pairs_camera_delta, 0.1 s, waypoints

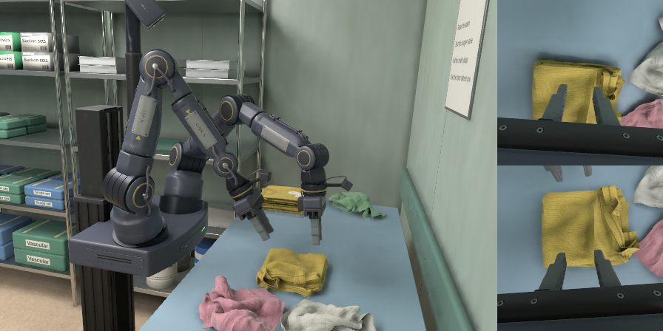R 51 187 1160, 51 86 9, -27 25 -93, 39. L 186 198 1126, 7 99 11, -28 12 -95, 36. Base. Camera 1409, 3 -97 -24

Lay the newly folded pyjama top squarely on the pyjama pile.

R: position x=+15 y=-9 z=+34 rotation rx=-8.1 ry=+0.2 rz=+4.6 grip=-1 | L: position x=+10 y=-10 z=+34 rotation rx=-2.3 ry=-0.6 rz=+1.8 grip=+4 | base forward=+0 left=+0 turn_left=+0.0
